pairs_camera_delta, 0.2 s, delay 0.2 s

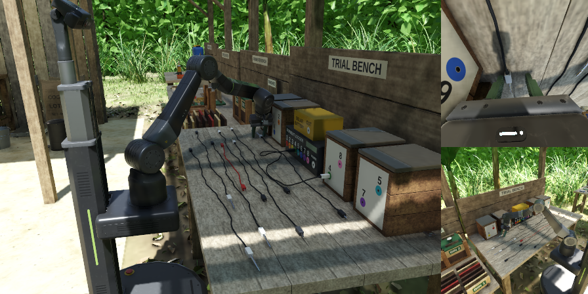R 198 -65 1808, -5 74 67, -98 9 -16, 47. Base. Camera 512, -3 -95 -30

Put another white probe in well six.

position x=+0 y=+0 z=+0 rotation rx=-0.1 ry=+0.0 rz=+0.1 grip=-37 | base forward=+0 left=+0 turn_left=+0.0
